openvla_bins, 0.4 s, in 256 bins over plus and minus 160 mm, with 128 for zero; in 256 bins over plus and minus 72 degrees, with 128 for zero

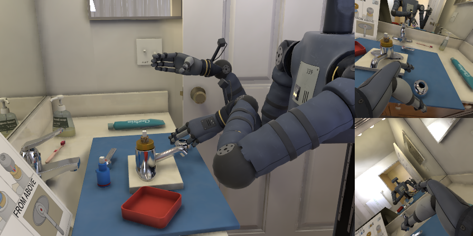R -31 -181 1094, -60 30 -74, -77 -46 44, 96, tips 15 -12 123, 21 106 124, 4 106 125, -13 107 122, -28 104 102. L 35 59 1070, -35 44 82, 87 -16 46, 96, tips 15 13 123, 24 -106 124, 6 -106 126, -10 -40 66, -21 -39 59. Base. Camera 453, -1 -95 -31

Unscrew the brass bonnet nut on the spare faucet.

128 128 128 128 128 128 255 128 128 128 128 128 128 128 128 128 128 128 128 128 128 128 116 125 111 117 138 130 215 128 120 129 128 137 129 129 132 128 128 128 128 128 128 128 128 128 128
